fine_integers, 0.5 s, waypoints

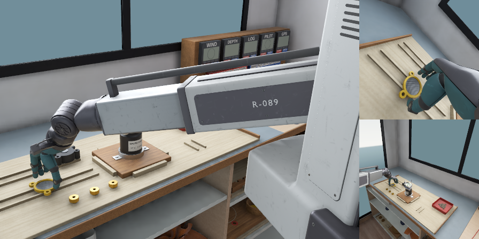R 515 575 42, 1 -1 -100, 85 53 0, 70, tips 15 5 122, 21 90 123, 4 90 123, -12 91 120, -28 90 104. Base. Camera -399 533 572, 87 -31 -38, -32 -95 3
51462,57477,4167,15129,27409,-68,6989,1478,519,12180,2131,8997,12263,362,9020,12268,-1237,9051,11978,-2791,9028,10383,0,0,0

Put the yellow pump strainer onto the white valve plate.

51414,57489,2658,15037,27440,-70,6984,1483,528,12176,2133,8994,12284,370,8976,12237,-1234,9032,11973,-2784,9057,10406,-4,-20,-2
